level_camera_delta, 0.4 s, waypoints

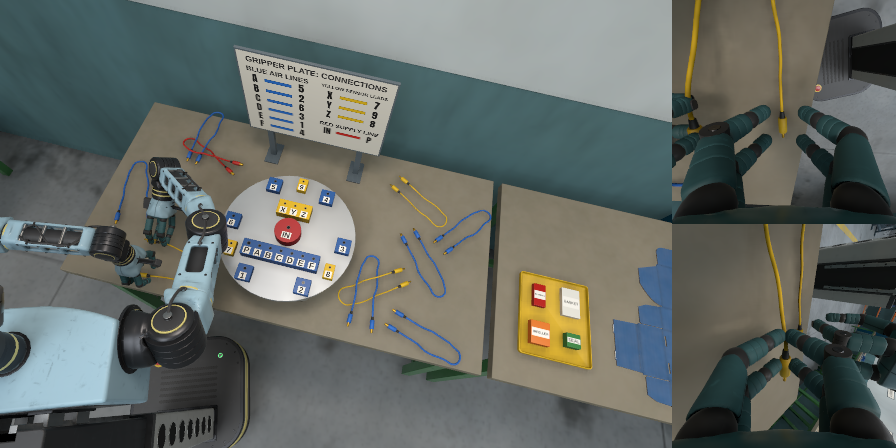R -459 1100 433, -17 69 -71, -10 -73 -68, 0, tips 19 -6 132, 19 9 131, -19 12 131, -19 -10 131. L -485 1100 332, 0 100 -1, -14 -1 -99, 28, tips 18 22 131, 19 -22 131, -19 -22 131, -19 22 131. Base. Camera 1939, 6 91 41, 100 -7 0

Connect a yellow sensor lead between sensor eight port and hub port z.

R500500500t500525485i500465476m500467480r500532479 L499550503501495499499t500500500r500500500 B500500500
